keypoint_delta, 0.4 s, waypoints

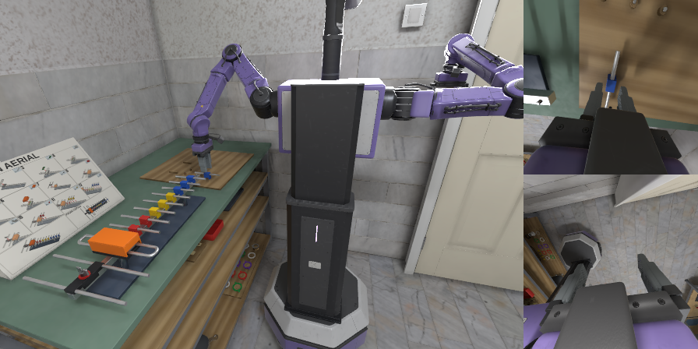R 732 249 1043, 0 100 0, 96 0 -29, 94. L -277 470 1021, 0 100 0, 34 0 94, 30. Base. Camera 1315, -2 45 89, 100 5 0

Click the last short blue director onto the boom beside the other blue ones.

R500500500 L499529501502501500502501500 B500500500
